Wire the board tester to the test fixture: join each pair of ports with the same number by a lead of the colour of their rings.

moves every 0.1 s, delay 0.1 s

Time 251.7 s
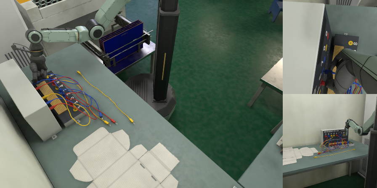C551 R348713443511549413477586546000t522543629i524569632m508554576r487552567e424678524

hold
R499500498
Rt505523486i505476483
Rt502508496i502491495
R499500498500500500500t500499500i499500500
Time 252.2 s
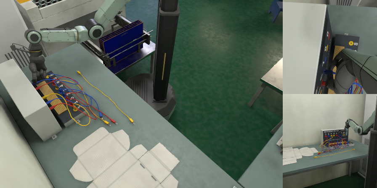C551 R347713443510549413477586546000t520543629i524569632m508554576r487552567e423678524

Ri500501500
Rt500499500i500501500
Rt500499500i500501500
Rt500497500i499503500
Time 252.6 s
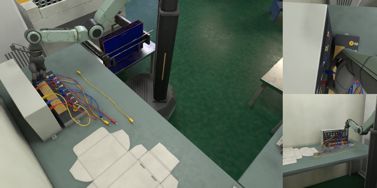C551 R347713443510549413477586546002t520541629i524571633m508554576r487552567e423678524

Rt501493500i499507499m500499504r500498503
Rt502495500i500505498m500500507r500497507
Rt502499500i500502499m500500507r500497508
Rm500500507r500498507
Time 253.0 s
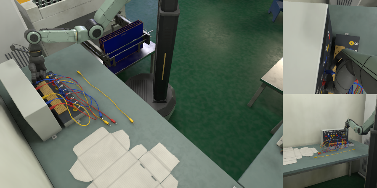C551 R347713443510549413477586546010t521536629i524576631m508553580r487550571e423678524

Ri500499500m500499506r500499505
R501500501t500501500m500499505
Rm500500502r500500502
R501500501m500500501
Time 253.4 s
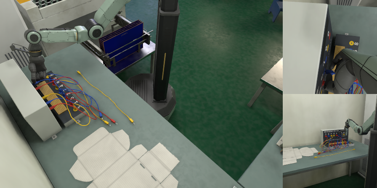C551 R347713443510549413477586546008t522537629i524576631m508552588r487548578e423678524

R504500502m500500501
R507501504
R508501504
R507500504
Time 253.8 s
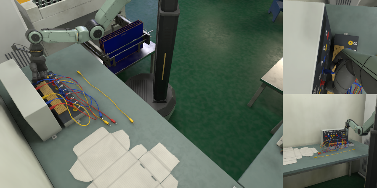C551 R349713444510549413477586546008t522537629i524576631m508552589r487548579e425680525

R505500503
hold
hold
hold
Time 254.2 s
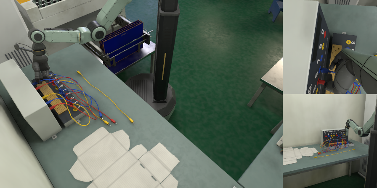C551 R351713445510549413477586546008t522537629i524576631m508552589r487548579e426682526

Rt500502500i500496500
Rt500504500i500494500
Ri501494500
Rt500503500i501494500
Rt500502500i501494500
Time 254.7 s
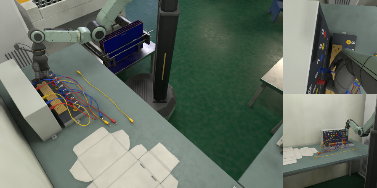C551 R351713445510549413477586546002t522541629i524570631m508552589r487548579e426682526

Rt500503500i500494500
Rt500500499i500500499
Rt501510494i502489493m500500498r500501499
Rt503521487i505480485m500500496r500500497
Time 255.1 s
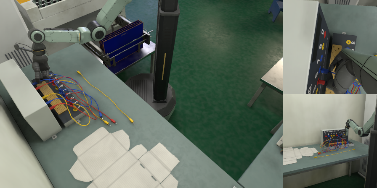C551 R351713445510549413477586546000t522542629i524567632m508552589r487548579e426682526

Rt505529481i507473478r500500496
R498500498t504526484i506475481m500500496
R496500496t503522487i505477485m500500496r500500497
R493499494t503518490i504481488m500500496r500500497
